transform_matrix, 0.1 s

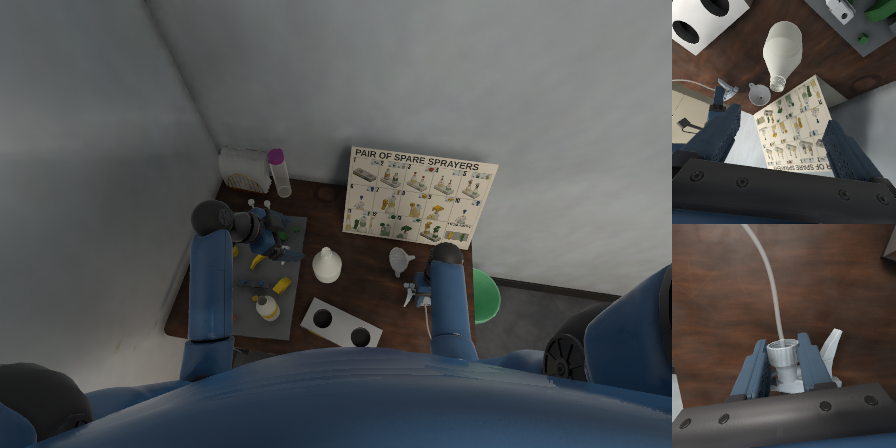R 316 -291 47, -22 4 -98, 9 100 2, 32. L 446 71 275, 15 -57 -81, 96 26 0, 93. Base. Camera 95 -7 990, 47 -5 -88, -10 -100 0
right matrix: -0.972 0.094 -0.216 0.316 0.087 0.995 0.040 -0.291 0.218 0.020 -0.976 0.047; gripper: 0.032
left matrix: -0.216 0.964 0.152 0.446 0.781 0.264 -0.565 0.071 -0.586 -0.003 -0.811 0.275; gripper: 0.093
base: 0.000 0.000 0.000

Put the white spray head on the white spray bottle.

right matrix: -0.989 0.054 -0.141 0.322 0.036 0.992 0.121 -0.283 0.147 0.114 -0.983 0.089; gripper: 0.000
